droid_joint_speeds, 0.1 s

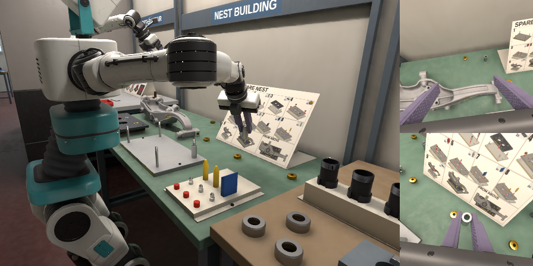R joints 111 73 -116 114 -96 47 16, 532 -288 125, 53 28 -80, 47 -88 0, 21. L joints 148 57 -117 120 -86 76 59, 489 250 329, 62 0 -79, -1 -100 0, 128. Torso joints 332. Base. Camera -98 -931 384, 53 79 -30, 83 -55 0

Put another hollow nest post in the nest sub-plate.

[0.08, -0.36, -0.04, 0.50, -0.56, 0.08, 1.06, 1.00, 0.00, 0.01, 0.00, 0.01, 0.00, 0.00, 0.00, 0.00, 0.002, 0.000, 0.000, 0.00]
